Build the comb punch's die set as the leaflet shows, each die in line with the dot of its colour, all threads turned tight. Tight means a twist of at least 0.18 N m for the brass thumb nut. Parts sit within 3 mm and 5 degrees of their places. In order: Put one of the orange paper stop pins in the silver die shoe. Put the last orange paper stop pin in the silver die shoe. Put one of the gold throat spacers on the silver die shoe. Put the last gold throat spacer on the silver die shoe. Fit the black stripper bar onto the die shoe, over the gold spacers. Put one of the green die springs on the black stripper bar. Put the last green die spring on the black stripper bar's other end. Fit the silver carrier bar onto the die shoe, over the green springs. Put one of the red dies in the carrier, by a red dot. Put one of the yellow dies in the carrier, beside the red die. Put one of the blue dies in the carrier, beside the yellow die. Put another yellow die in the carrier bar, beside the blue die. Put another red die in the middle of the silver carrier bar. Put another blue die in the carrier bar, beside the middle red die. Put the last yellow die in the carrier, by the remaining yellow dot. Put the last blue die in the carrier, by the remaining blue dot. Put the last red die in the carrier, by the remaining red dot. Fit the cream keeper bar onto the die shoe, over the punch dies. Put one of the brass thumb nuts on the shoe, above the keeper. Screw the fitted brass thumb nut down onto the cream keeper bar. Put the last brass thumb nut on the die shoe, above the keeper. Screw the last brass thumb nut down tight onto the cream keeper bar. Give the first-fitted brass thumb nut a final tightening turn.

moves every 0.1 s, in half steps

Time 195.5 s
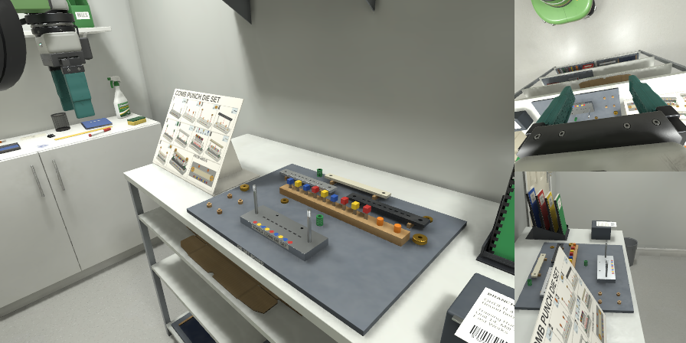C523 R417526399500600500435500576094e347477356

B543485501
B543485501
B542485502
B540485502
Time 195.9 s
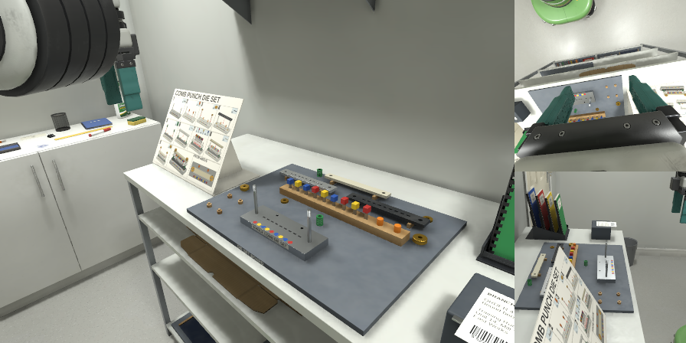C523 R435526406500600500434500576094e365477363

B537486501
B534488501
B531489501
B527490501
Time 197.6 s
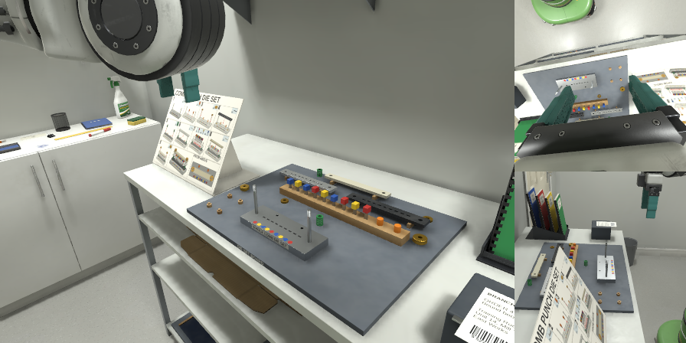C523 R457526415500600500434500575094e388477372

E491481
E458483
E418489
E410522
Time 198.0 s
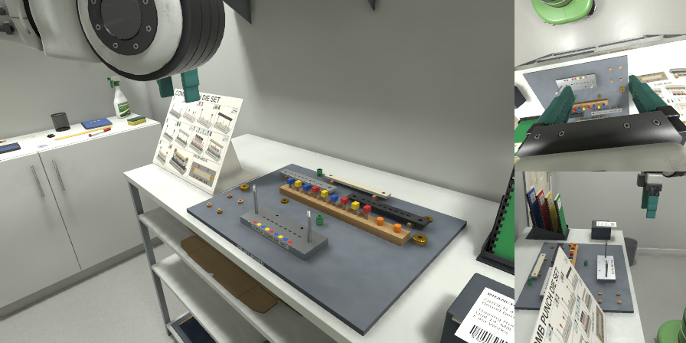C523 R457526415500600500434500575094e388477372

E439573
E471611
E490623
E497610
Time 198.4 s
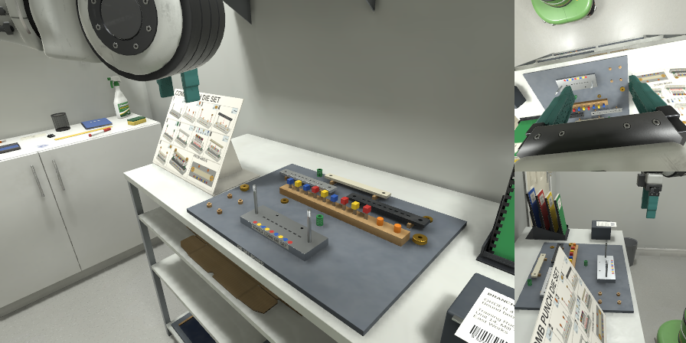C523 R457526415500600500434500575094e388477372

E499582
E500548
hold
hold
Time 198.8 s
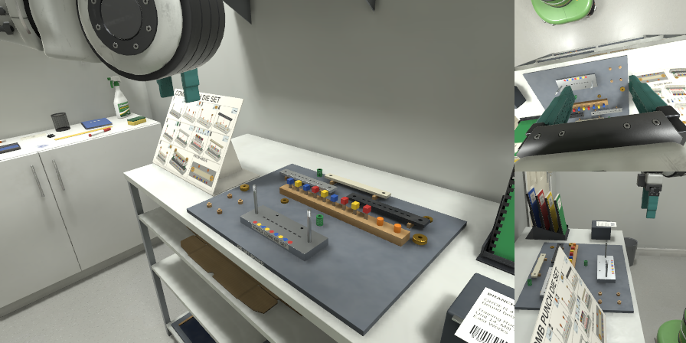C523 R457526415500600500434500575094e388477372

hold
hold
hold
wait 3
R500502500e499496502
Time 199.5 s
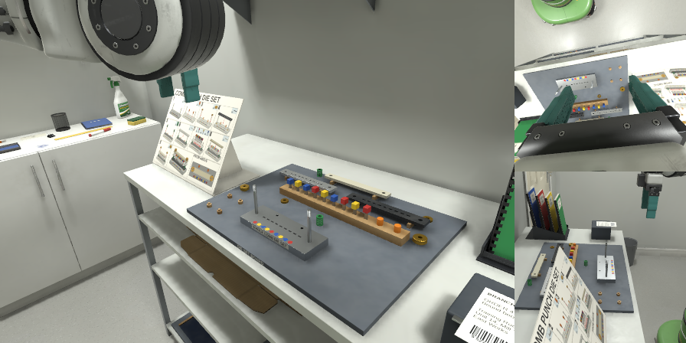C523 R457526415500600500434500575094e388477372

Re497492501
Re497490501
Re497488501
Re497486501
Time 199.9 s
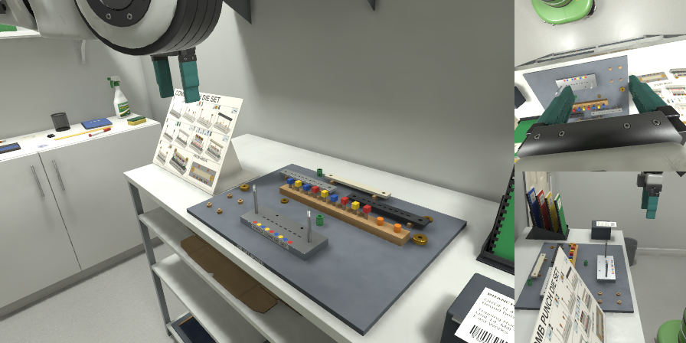C523 R457526415500600500434500575094e387474372

Re497484501
Re497484501
Re499484502
Re499486502
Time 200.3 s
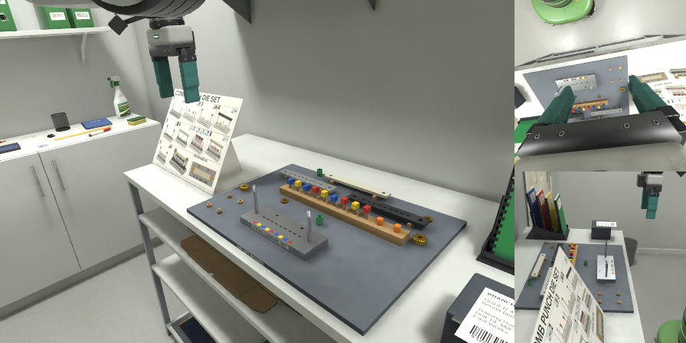C523 R457526415500600500434500575094e387471373

R500498500e498488499
Re500488500
R501498498e500492500
Re498496499
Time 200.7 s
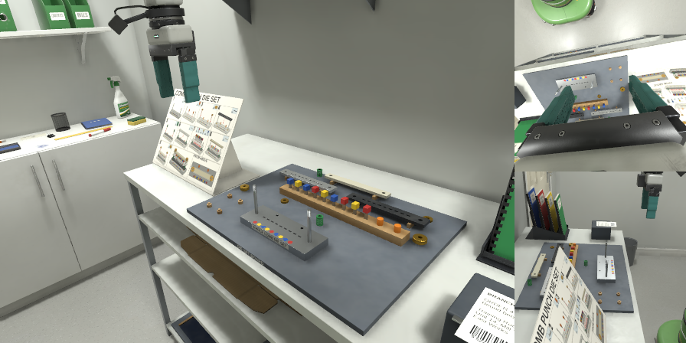C523 R458526415500600500434500575094e387469373

R500498500
hold
hold
hold
hold
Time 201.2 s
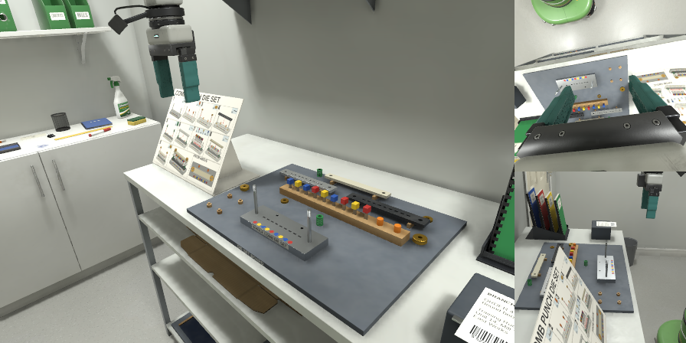C523 R457526415500600500434500575094e387469373

R500502500e500502500
R500512500e500512500
R500528500e500526500
R501542498e499538497
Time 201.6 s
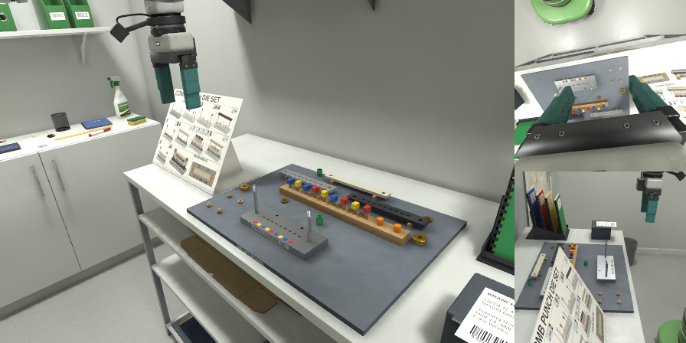C523 R457530415500600500434500575094e387471373

R501550498e500548500
R500538500e500540500
R500536500e500538500
R500540500e500540500
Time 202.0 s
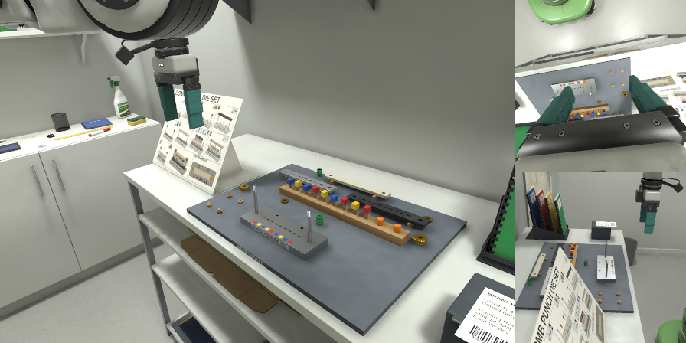C523 R457540415500600500434500575094e387481373

R500544500e500546500
R500544500e500546500
R500542500e500544500
R500534500e500536500
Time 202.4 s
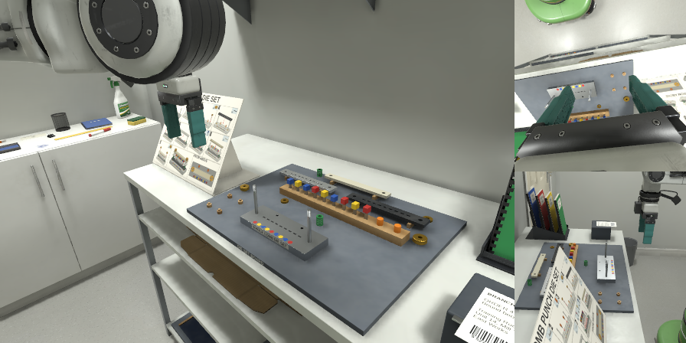C523 R457549415500600500434500575094e387490373

R500520500e501522498
Re500510500
hold
hold
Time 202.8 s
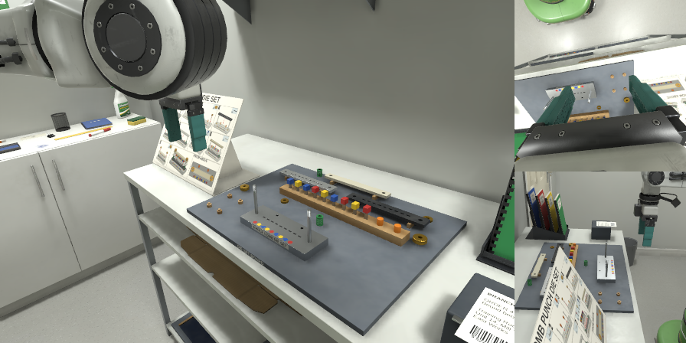C523 R457551415500600500434500575094e387493373

hold
hold
R516506508500508500460
R536514518500516500460
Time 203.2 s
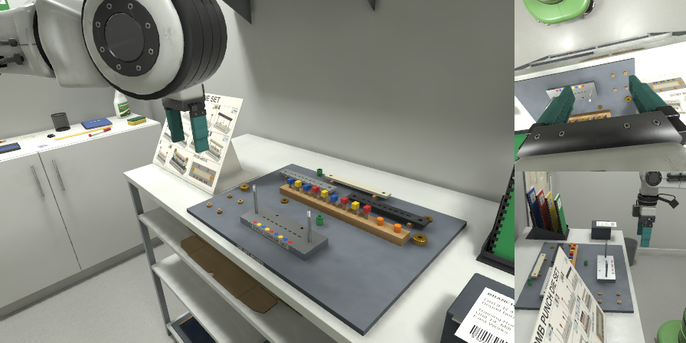C523 R460552417500600500437500578094e387494375

R561522518500524500460
R578528514500532500500
R587530507500536500460
R588530498500536500460e559512588
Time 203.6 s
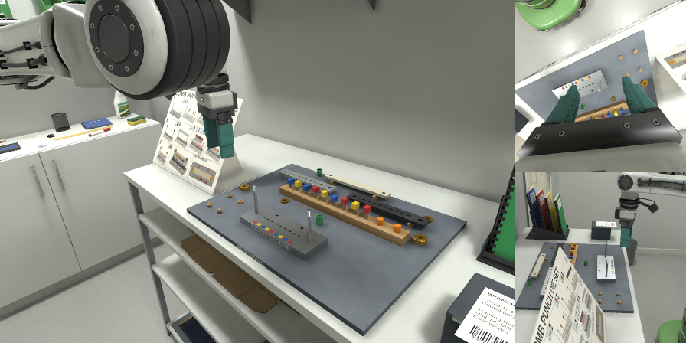C523 R477558419500600499457500590070e396498392

R588530492500534500460
R588528488501534498500
R588528486501536498500
R589530484500536500500e583534571
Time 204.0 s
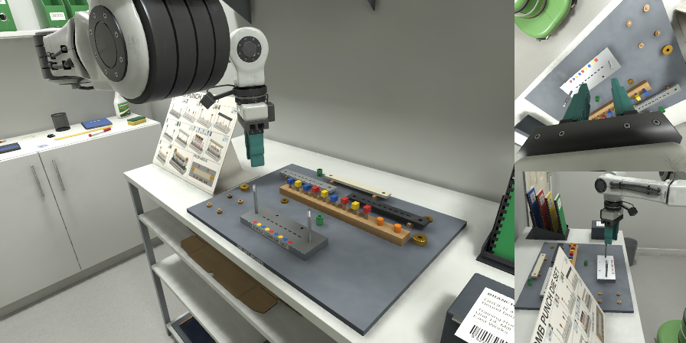C523 R496564416500600500482500598035e411502409

R588530481500536500500e583544563
R587528479501534498500e585548553
R587528477501534498500e591540548
R587528477500536500500
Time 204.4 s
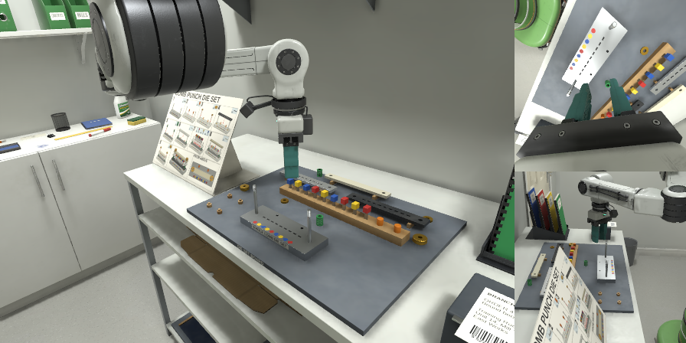C523 R515571412500600499509501600034e430511422

R586530476500536500500
R586530476501536498500
R584530474501534498500
R584530474500534500500
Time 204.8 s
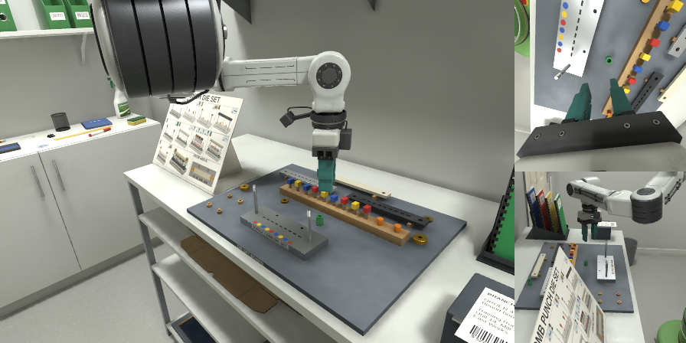C523 R533577406500600499535501594034e451515429

R584530474500536500500
R584530474501536498500e596508510
R583532473501536498500
R583534473501534498500
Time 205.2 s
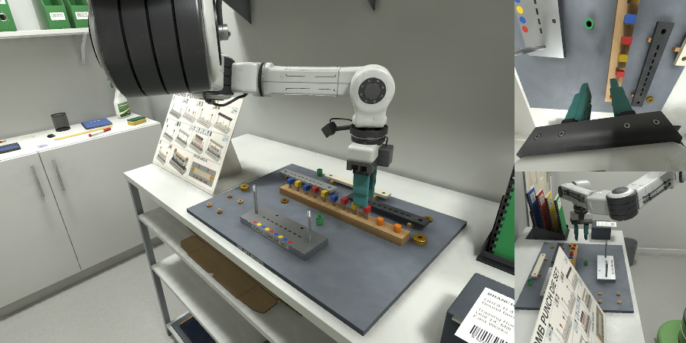C523 R551584401500600500559501581034e473518432

R580536474501534498500
R575536476501532498500
R556530482500524500500
R536522490500516500500
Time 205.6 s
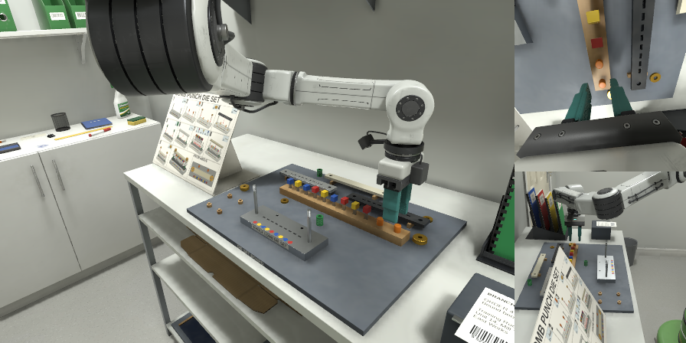C523 R565592396499600500574501567034e490522429

R517512495501508498500
hold
R500498500
R500498500500500500500
R500500500
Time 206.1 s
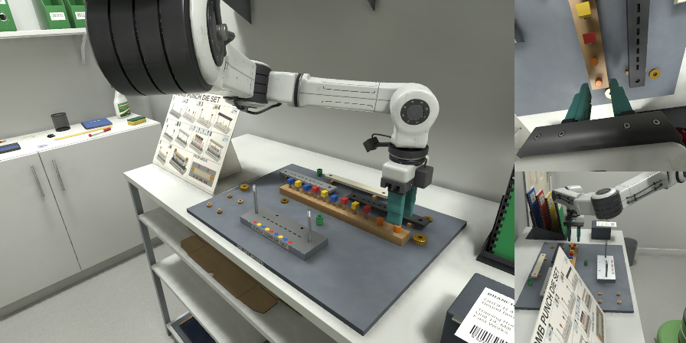C523 R567593396500600500576500566034e492523429

R498508499
R497518497
R497526497
R498528499500500500466
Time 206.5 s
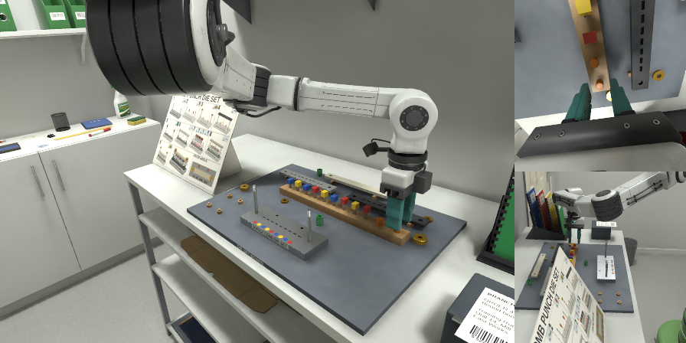C523 R566596396500600500576500565034e491525428

R500520500
R500508500
hold
hold
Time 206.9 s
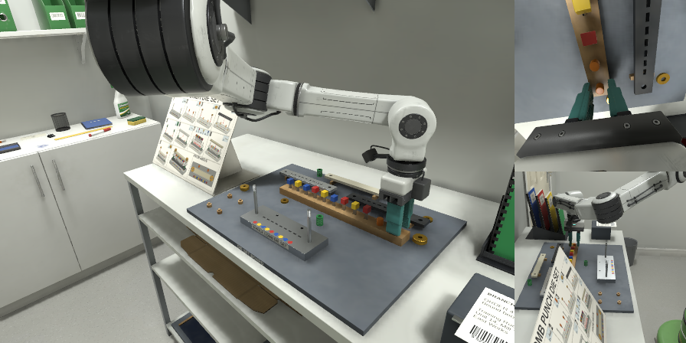C523 R566599396500600500576500565023e491526428

hold
hold
hold
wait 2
R500484500e502484505
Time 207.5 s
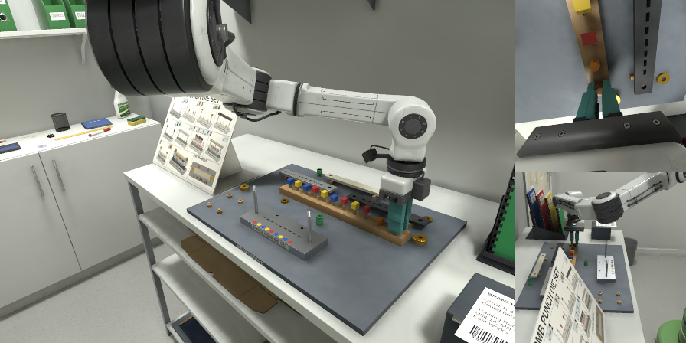C523 R566599396500600500576500565012e491526428

R496466500
R475462504
R452468508
R429476512
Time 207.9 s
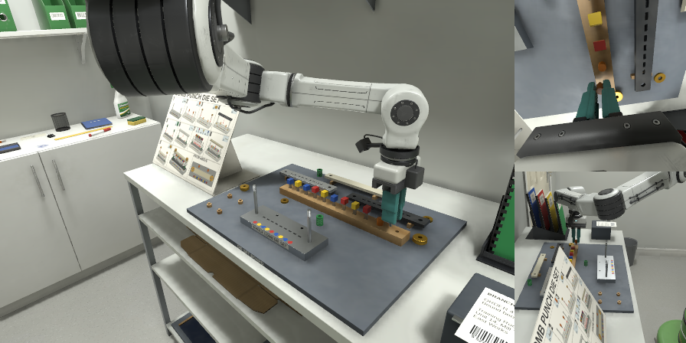C523 R561592397500600500576500566012e486522430

R412482514
R403490515
R403496515e400484499
R403500515e400482493
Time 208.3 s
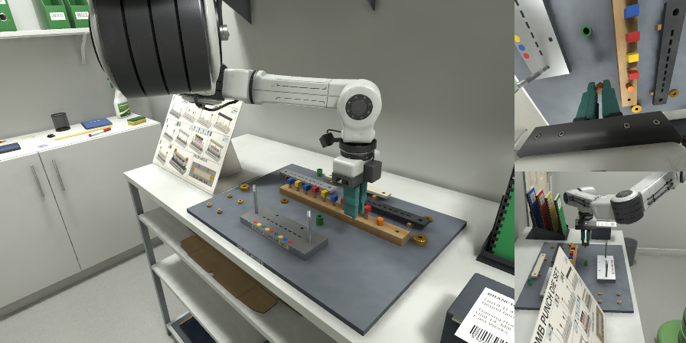C523 R541590400501600500576500566012e465519431

R403504515e399484486
R406512517
R415516516
R439520509
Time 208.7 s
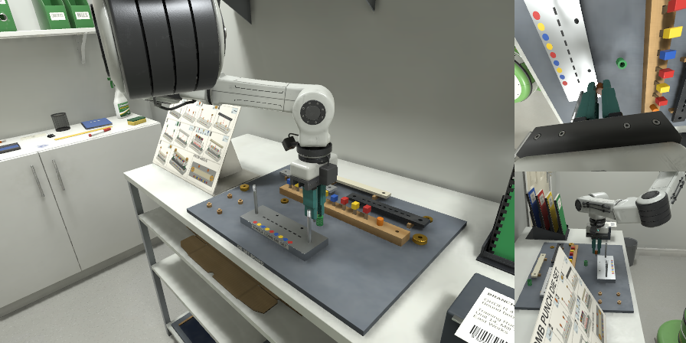C523 R521592403500600500576500566012e444517427

R464522504
R484514503
R496504500
hold
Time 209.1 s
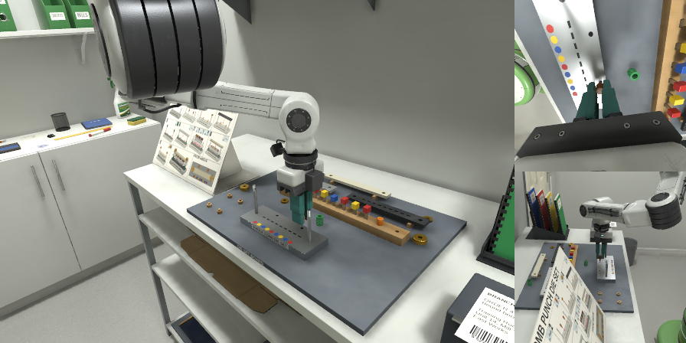C523 R517595404500600500576500565012e439517425

hold
R500500500
R500502500
R500506500
R500508500
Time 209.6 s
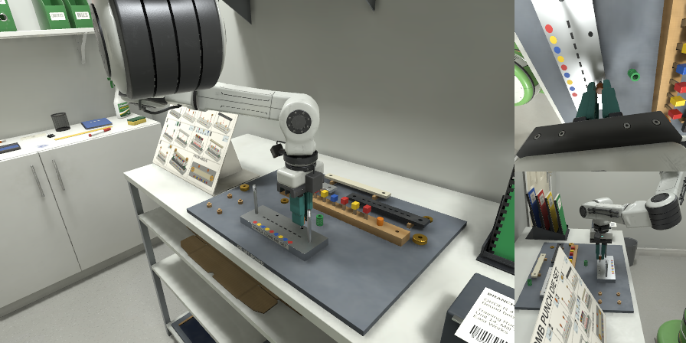C523 R517596404500600500576500565012e439518425

R500510500
R500510500
R500510500
R500510500
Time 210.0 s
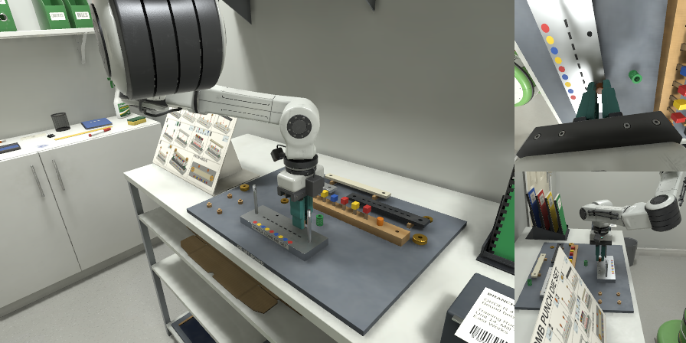C523 R517598404500600500576500565012e439519424

R500508500500500500515
R500504500
hold
hold
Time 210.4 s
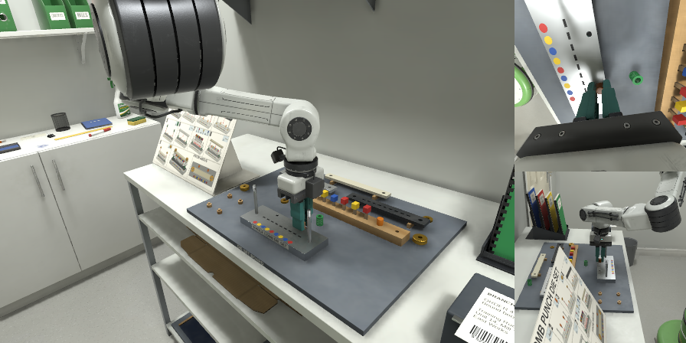C523 R517599404500600500576500565012e439520424

hold
hold
hold
hold
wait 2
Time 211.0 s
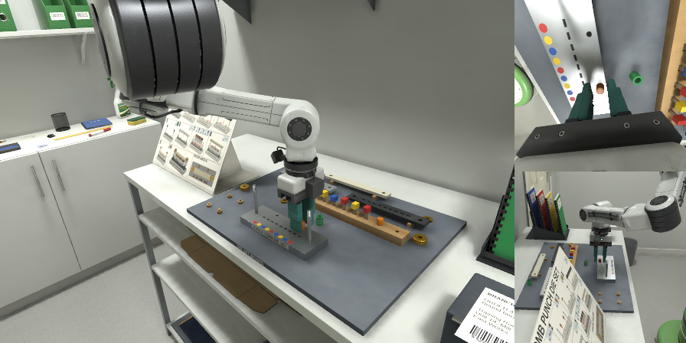C523 R517599404500600500576500565027e439520424

R500476500500500500507
R504452500
R522440499
R546444498
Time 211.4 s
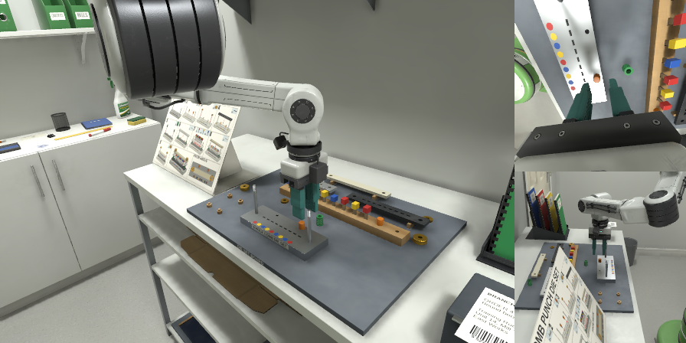C523 R520589404500600500576500566034e440516426

R575460498
R599480498
R608498497e615504523
R608508497
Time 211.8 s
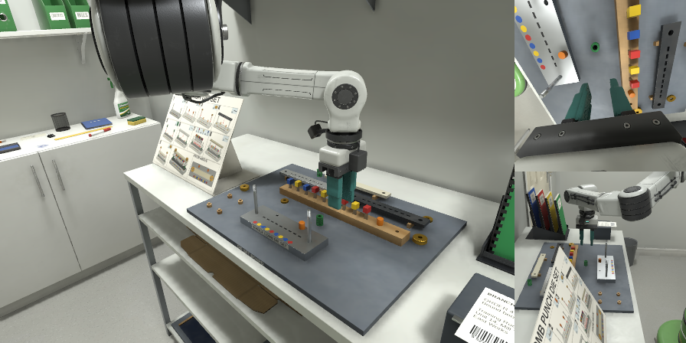C523 R541586404500600500576501565034e461515431

R605518498
R597528497
R569532498
R540530500
